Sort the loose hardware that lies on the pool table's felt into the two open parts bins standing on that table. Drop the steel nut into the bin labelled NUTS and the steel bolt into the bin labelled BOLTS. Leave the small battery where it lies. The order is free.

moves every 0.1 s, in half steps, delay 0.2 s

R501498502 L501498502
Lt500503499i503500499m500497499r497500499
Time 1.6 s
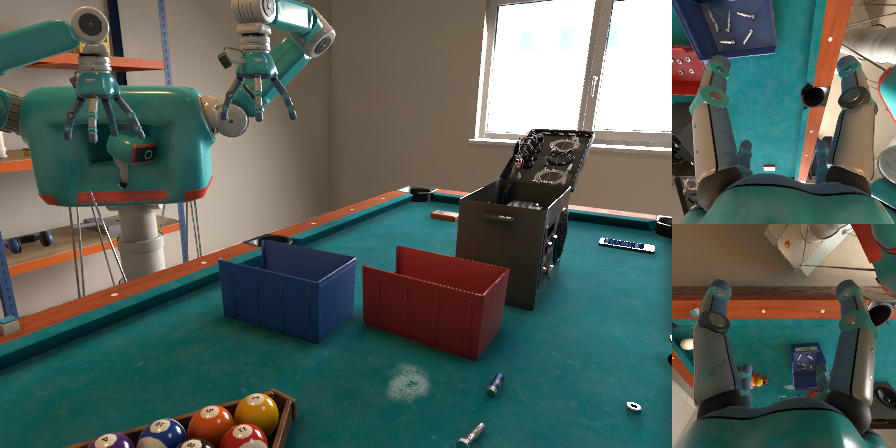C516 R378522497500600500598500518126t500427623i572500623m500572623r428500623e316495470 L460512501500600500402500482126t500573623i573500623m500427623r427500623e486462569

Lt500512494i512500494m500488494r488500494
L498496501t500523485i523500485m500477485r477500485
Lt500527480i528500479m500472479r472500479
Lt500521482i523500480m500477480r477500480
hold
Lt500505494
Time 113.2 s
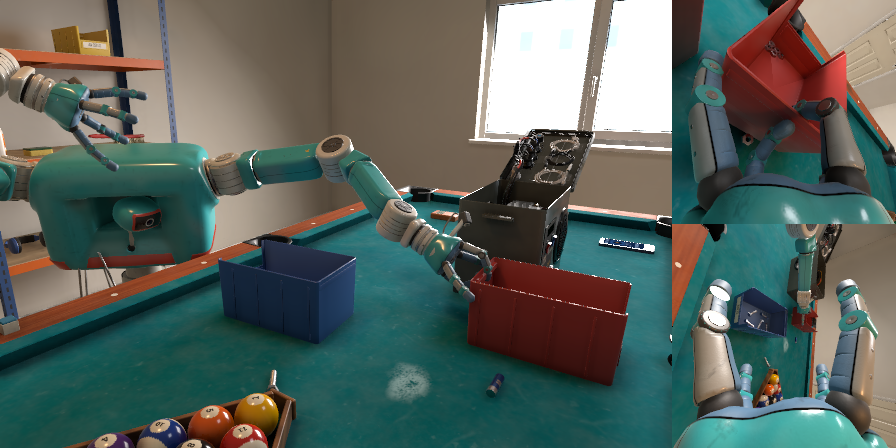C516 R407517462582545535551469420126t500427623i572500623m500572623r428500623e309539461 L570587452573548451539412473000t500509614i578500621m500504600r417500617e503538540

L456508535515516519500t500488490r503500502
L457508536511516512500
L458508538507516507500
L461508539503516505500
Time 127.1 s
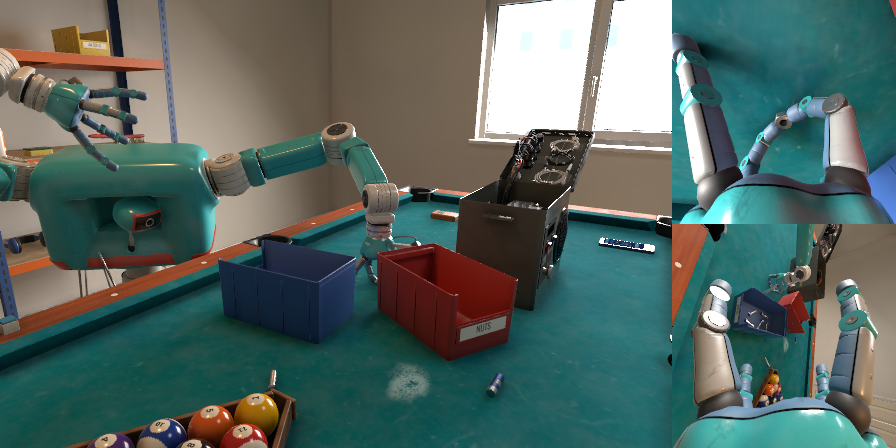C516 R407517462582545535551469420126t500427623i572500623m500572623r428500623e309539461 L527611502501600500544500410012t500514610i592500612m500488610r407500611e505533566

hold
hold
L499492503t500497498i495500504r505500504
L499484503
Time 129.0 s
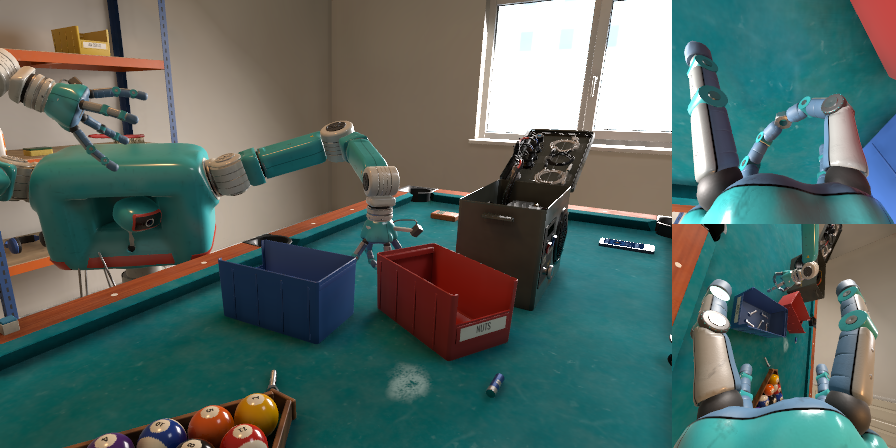C516 R407517462582545535551469420126t500427623i572500623m500572623r428500623e309539461 L527601502500600500544500410012t500513611i587500616m500487611r421500620e504532569

hold
L499486503499506498500
L500472500499514498500
L502460499497520499500
L502452499496524498500
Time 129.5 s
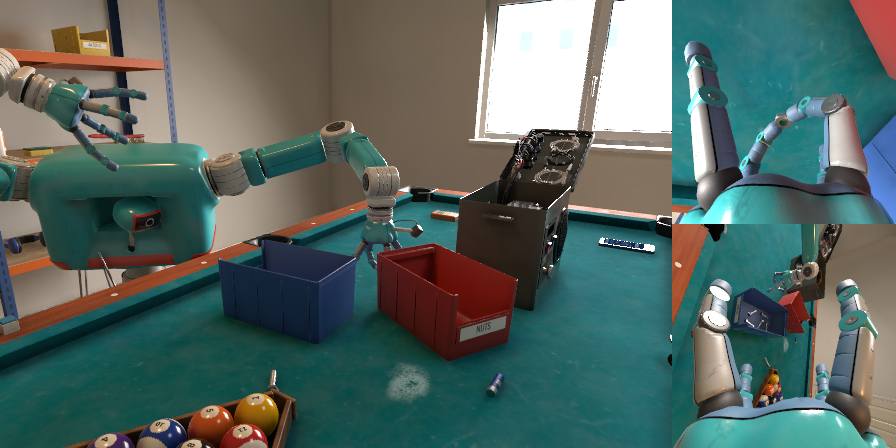C516 R407517462582545535551469420126t500427623i572500623m500572623r428500623e309539461 L527600502501600499541499409012t500513611i587500616m500487611r421500620e504531569

L502442499497530495500
L501434497497534495500
L502432496495536496500
L502432496495536496500
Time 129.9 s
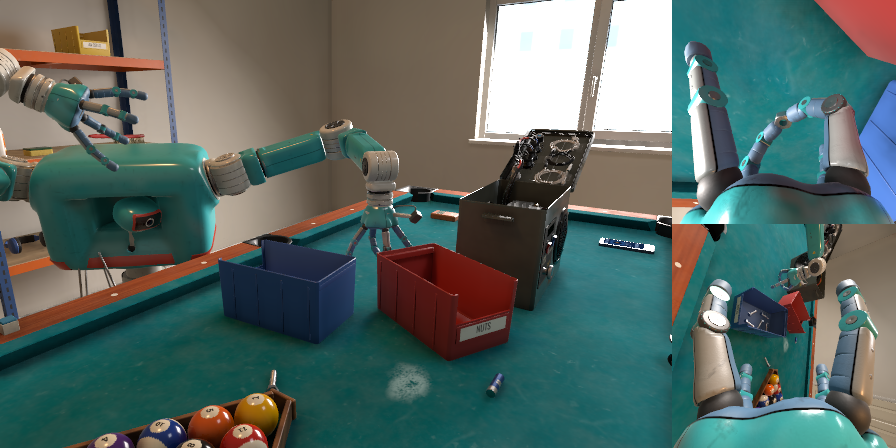C516 R407517462582545535551469420126t500427623i572500623m500572623r428500623e309539461 L528589501503600497522496403012t500513611i587500616m500487611r421500620e503530571

L504434495497536495500
L506434491497536495500
L511442478497536495500
L517452464496536493500
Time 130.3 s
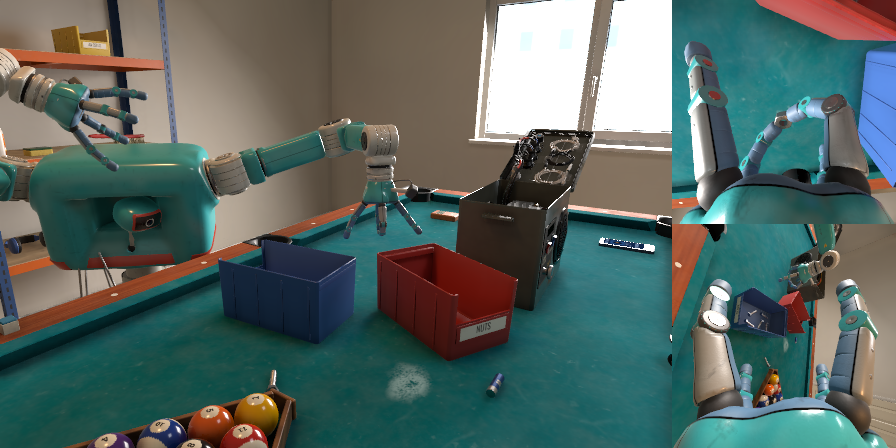C516 R407517462582545535551469420126t500427623i572500623m500572623r428500623e309539461 L529575500505600493495493400012t500513611i587500616m500487611r421500620e503529571

L523468453496534491500
L526482449495534489500
L526490446494534487500
L528494445494534487500
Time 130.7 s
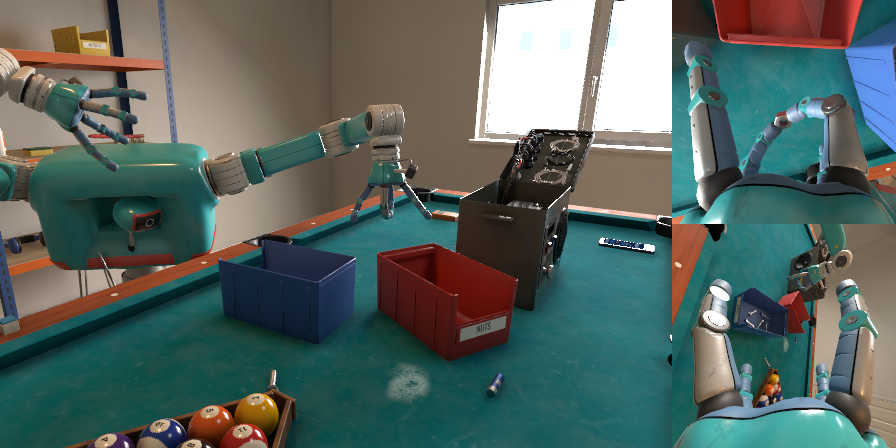C516 R407517462582545535551469420126t500427623i572500623m500572623r428500623e309539461 L533566491508599488468491406012t500513611i587500616m500487611r421500620e504529562

L528496445494534487500
L528496445494534487500t500497499m500506496e496500452
L528496445494534487500e493498451
L528494445494534487500e493502447
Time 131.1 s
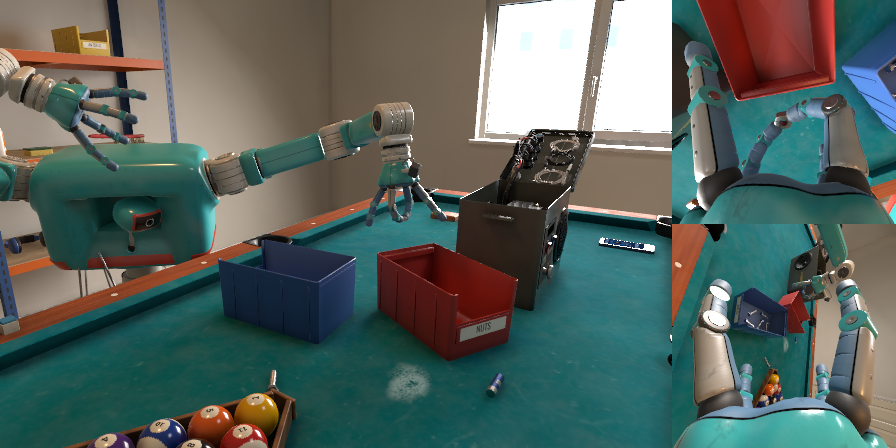C516 R407517462582545535551469420126t500427623i572500623m500572623r428500623e309539461 L540566477513597481442492419012t500513611i587500616m500487611r421500620e503530552

L528496445494534487500e490504446
L528496445495534486500
L526498446495534486500
L526508449495532489500
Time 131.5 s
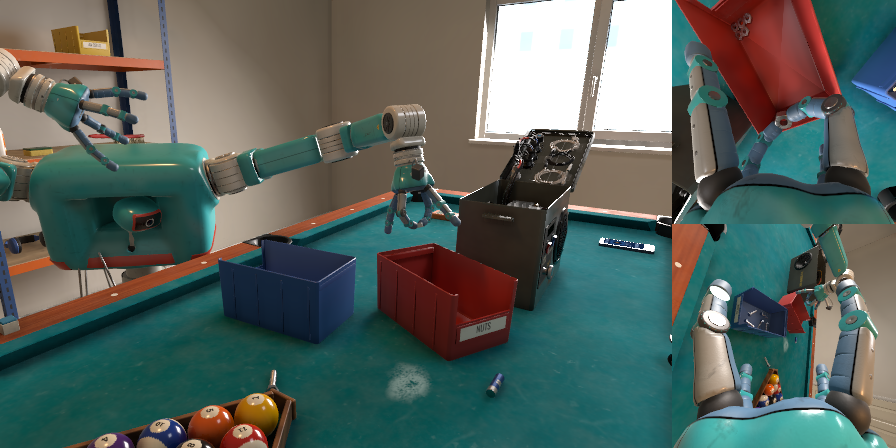C516 R407518462582545535551469420126t500427623i572500623m500572623r428500623e309539461 L546566466516595474425495434012t500513611i587500616m500488611r421500620e501530539

L526534453496526491500
L521558459496518493500
L512582475499508498500
L504592492
